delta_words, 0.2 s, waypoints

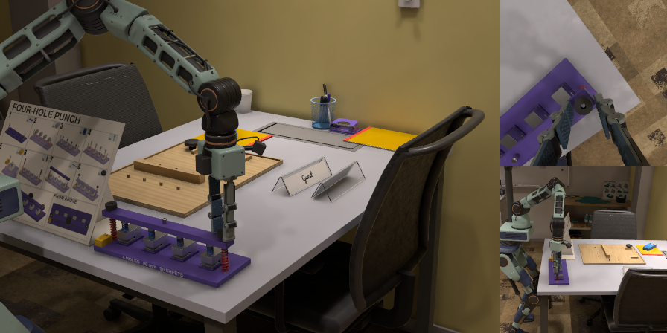R -71 643 1409, -1 100 -1, 52 0 -85, 36. Base. Camera 762, -1 34 94, 100 2 0

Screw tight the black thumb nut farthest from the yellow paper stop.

R up 1 ccw 26 B500500500
